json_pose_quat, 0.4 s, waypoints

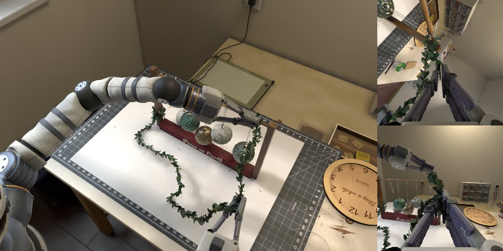R 585 12 284, 63 78 7, 78 -63 3, 6. L 667 198 362, 88 -37 -31, 44 37 82, 6. Camera 408 -258 975, 13 61 -79, 98 -20 0
{"right": {"position": [0.585, 0.012, 0.284], "rotation": [0.304, -0.610, -0.305, -0.666], "gripper": 0.006}, "left": {"position": [0.667, 0.198, 0.362], "rotation": [0.557, 0.532, 0.610, 0.186], "gripper": 0.006}}

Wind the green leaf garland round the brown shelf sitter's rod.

{"right": {"position": [0.594, 0.013, 0.236], "rotation": [0.280, -0.559, -0.320, -0.711], "gripper": 0.000}, "left": {"position": [0.690, 0.218, 0.374], "rotation": [0.574, 0.402, 0.708, 0.090], "gripper": 0.000}}
